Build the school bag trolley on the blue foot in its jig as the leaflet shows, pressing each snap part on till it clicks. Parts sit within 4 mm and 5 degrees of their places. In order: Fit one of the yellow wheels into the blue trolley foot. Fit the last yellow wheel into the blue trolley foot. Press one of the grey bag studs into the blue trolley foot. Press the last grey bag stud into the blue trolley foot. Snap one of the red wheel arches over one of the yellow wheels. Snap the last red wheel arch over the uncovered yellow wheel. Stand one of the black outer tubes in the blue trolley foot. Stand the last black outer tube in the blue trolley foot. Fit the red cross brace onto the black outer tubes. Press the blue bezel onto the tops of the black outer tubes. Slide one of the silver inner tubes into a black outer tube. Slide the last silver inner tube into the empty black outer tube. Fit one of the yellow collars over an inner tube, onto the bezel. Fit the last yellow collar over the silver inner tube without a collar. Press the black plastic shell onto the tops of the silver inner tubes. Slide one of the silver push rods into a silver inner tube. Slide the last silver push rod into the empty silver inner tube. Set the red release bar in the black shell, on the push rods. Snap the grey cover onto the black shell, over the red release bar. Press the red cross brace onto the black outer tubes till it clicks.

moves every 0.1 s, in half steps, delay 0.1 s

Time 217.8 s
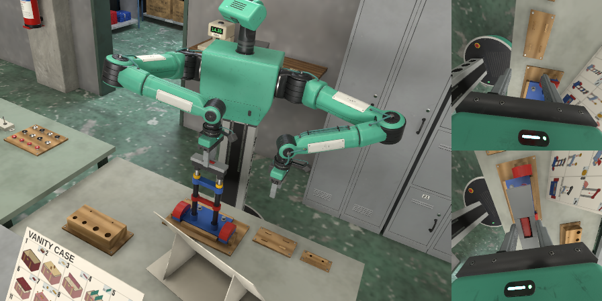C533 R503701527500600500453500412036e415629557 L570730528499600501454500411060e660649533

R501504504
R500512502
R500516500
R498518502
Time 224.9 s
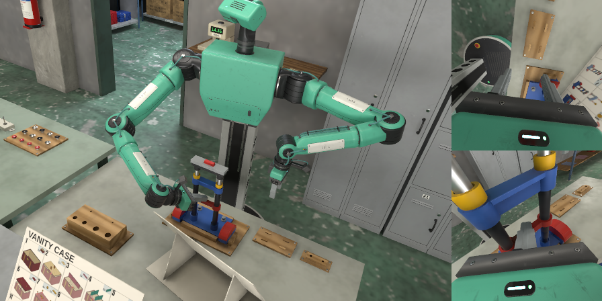C533 R503743526582537543546500411000e408701579 L570730528499600501454501411060e660649533

R457472484498500502540
R457472480500500500540
R457466480500500500540
R457456480500500500540
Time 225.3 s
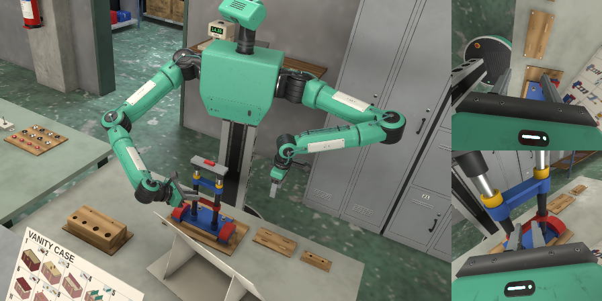C533 R494736522582538543546500411030e405696579 L570730528499600501454500411060e660649533

R455450478
R459458481
R470472488
R485486494
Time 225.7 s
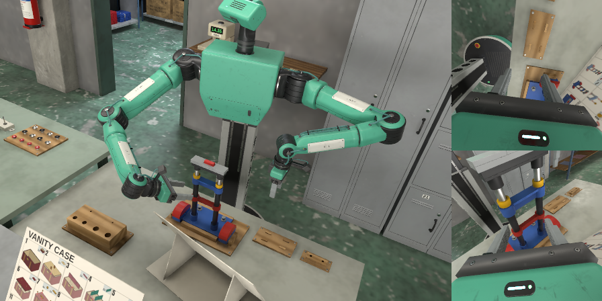C533 R484727517582538542546500411070e402691578 L570730528499600501454500411060e660649533

hold
R500498502
hold
hold
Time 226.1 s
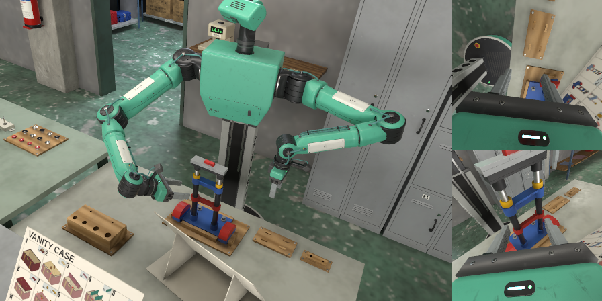C533 R483725516582538543546500411070e401690578 L570730528499600501454500411060e660649533

hold
hold
hold
hold
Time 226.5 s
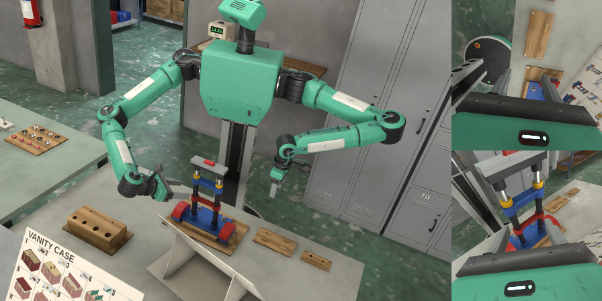C533 R483725516582538543546500411070e401690578 L570730528499600501454500411060e660649533

hold
hold
hold
hold
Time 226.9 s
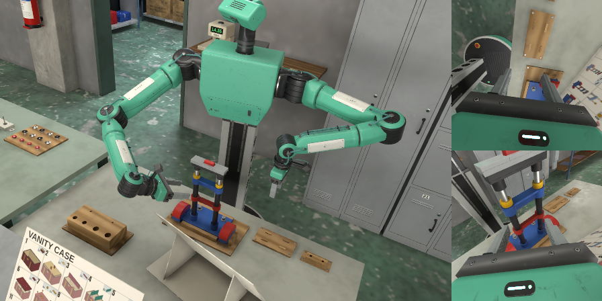C533 R483725516582538543546500411070e401690578 L570730528499600501454500411060e660649533

done
